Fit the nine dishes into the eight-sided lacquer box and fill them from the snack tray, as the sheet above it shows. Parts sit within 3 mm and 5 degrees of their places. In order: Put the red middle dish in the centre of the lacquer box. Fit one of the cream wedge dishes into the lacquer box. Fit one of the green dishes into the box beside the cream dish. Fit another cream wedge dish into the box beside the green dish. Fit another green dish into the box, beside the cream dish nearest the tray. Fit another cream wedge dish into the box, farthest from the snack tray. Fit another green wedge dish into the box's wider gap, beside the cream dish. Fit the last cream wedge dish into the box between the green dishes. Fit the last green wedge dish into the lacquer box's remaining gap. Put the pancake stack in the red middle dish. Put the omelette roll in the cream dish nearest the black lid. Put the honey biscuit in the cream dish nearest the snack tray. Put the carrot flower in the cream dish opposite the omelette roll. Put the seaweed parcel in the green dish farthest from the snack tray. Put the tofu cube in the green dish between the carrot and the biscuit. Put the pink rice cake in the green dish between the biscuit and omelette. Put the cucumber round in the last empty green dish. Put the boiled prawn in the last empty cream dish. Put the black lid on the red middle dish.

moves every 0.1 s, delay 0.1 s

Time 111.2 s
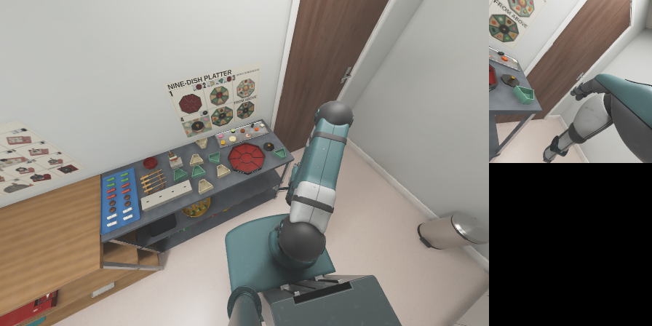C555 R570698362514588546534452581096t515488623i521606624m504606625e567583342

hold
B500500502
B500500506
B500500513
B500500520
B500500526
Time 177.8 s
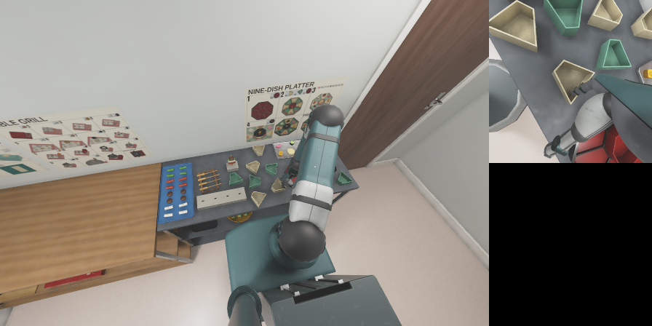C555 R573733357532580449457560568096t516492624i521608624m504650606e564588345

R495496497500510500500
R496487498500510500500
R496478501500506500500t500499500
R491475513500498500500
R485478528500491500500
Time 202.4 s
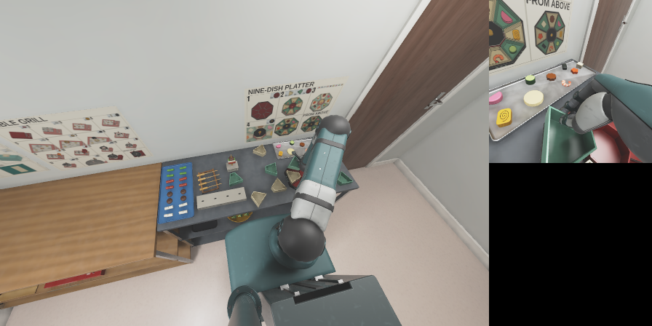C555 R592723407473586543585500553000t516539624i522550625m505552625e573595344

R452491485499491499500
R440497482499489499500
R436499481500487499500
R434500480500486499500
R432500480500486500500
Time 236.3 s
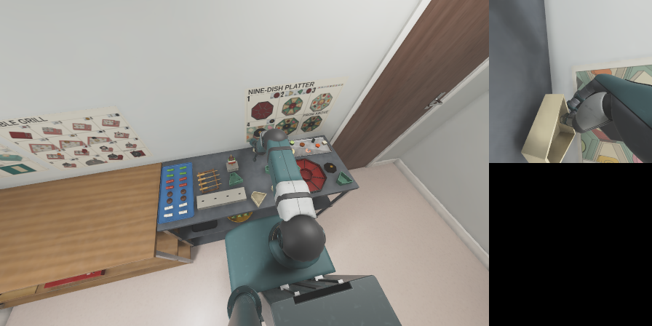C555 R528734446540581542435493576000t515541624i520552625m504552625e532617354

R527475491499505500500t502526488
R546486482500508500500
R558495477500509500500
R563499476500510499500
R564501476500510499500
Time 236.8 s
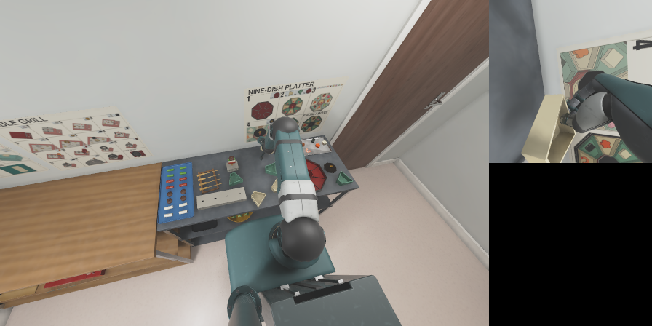C555 R547725438545581537444493582000t515540624i520552625m504552625e543605353

R564501476500511499500
R565501475500511498500
R565501475500510498500
R562501476500510498500
R559501477500510498500
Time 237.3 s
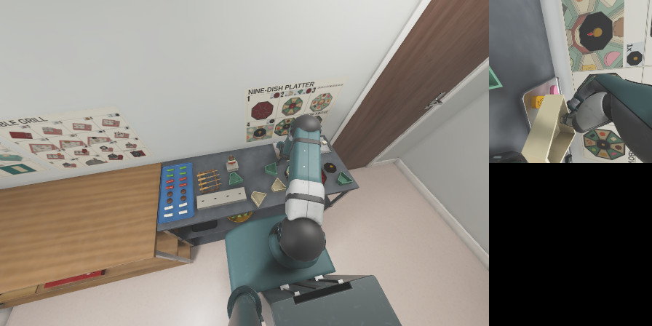C555 R580726425553580529460494591000t515540624i520552625m504552625e560602350

R551501480500509498500
R539501485499506499500
R522500491499504499500
hold
hold
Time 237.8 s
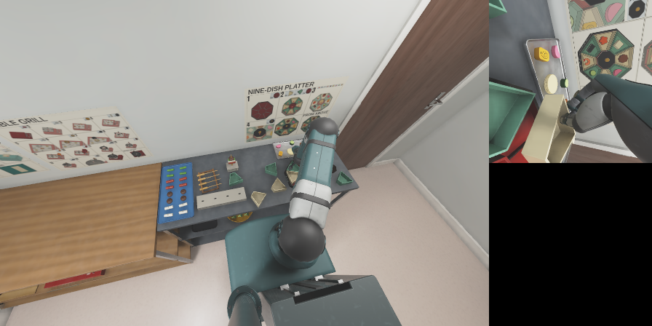C555 R599726417557579522471495595000t515540624i520552625m504552625e568602348

hold
R502505500501501500500
R502511500
R502517500
R501519500
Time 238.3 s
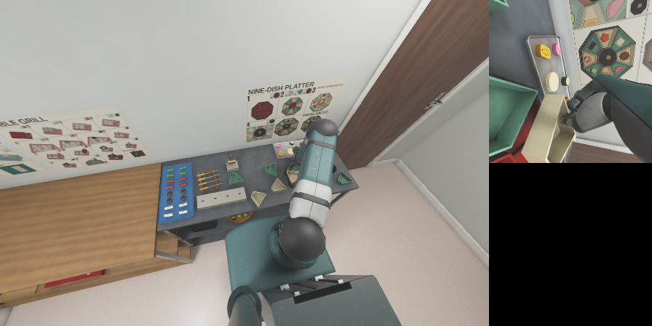C555 R599728417557579522471494596000t515540624i520552625m504552625e569604348

R500518500
R499515500
R499509500
hold
hold
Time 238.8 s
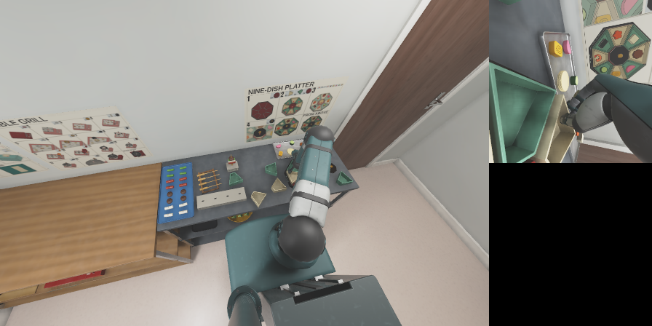C555 R600736417557579522471494596000t515540624i520552625m504552625e569612349

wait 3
R499499500
Rt501526487m500492496
hold
R500500500
hold
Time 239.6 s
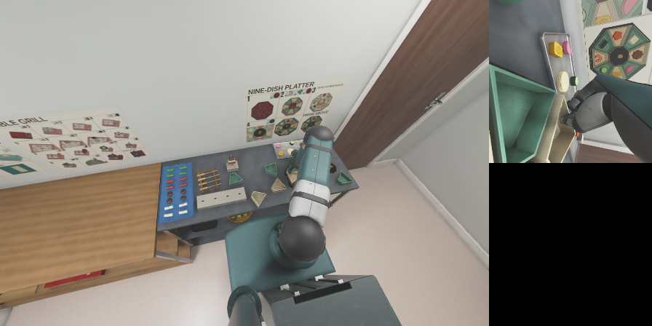C555 R599736417557579522471494596000t515541623i520552625m503553625e569612349

hold
R499500500501501501500
R498501500
R499503500
R500504500
R500504500
R500503500
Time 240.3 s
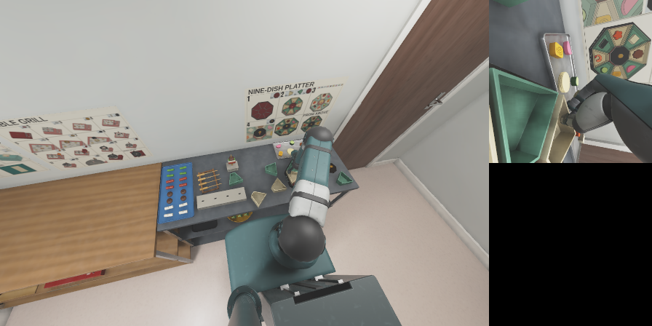C555 R599738417557579523472493596000t514541623i520552625m503553625e569614349

hold
hold
Rt501520492i500486494m501494497
Rt500507498i500495498m500498499
Rt500499500i499501500m500501500
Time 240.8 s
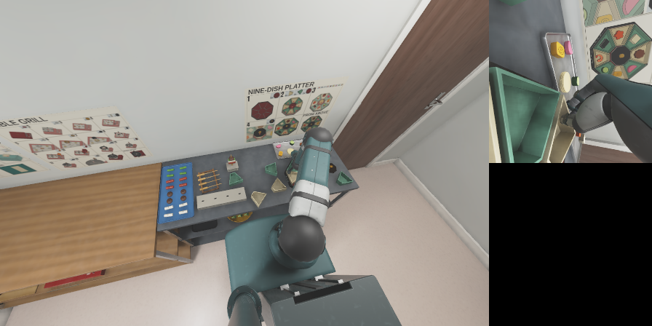C555 R599738418557579523472492596000t515540624i522552625m504553625e569614349

Rt500497500i499503500m500503500
R500501500t500496500i500505500m500505500
Rt500492500i500510500m500509500
Ri500512500
Rt500496500i500508500
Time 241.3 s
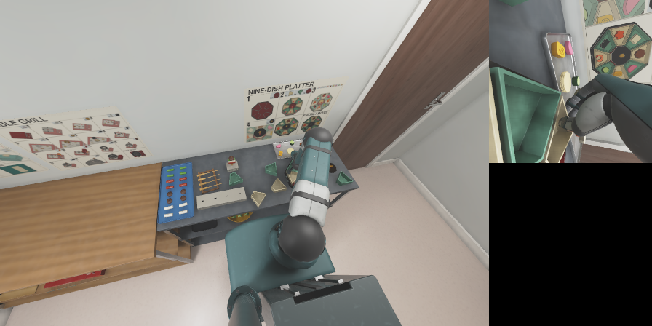C555 R599738417557579523472493596012t515533624i521560625m503560625e569614349

R500499500i500501500
R500493500
R500487500m501500500
R500484501
R500486500
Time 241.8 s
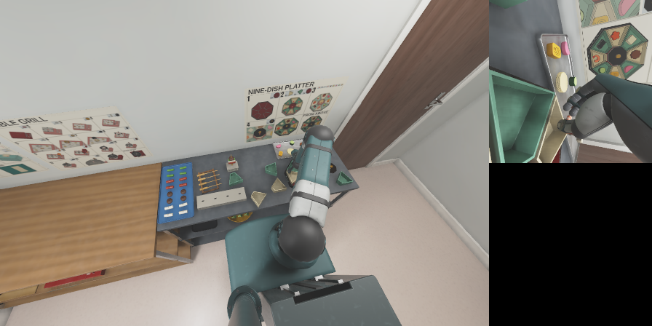C555 R599734417557579523472493596018t515531624i521563625m504563625e569610349

R500491500
R500497499
hold
hold
R514499495500506504500
R530499489501512508500
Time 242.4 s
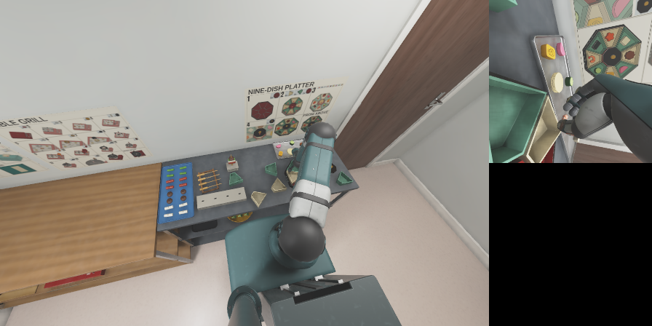C555 R599732417556580522473493596018t515531624i521563625m504563625e570608348

R545498482501518512500
R554498477502522514500
R561497474502524515500
R564497473503525515500
R566497472504526515500
